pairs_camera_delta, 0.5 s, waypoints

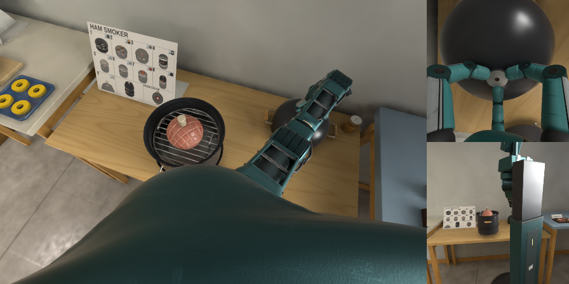R 384 -118 795, 0 45 89, -47 79 -39, 27, tips 0 -22 135, 18 11 136, -18 11 136. Base. Camera 776, 0 -45 -89

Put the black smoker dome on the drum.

position x=-1 y=-6 z=-10 rotation rx=-0.2 ry=-0.1 rz=+0.1 grip=-15 thumb thumb_x=+0 thumb_y=+19 thumb_z=-13 index index_x=-26 index_y=-15 index_z=-23 middle middle_x=+25 middle_y=-15 middle_z=-23 | base forward=+0 left=+0 turn_left=+0.0
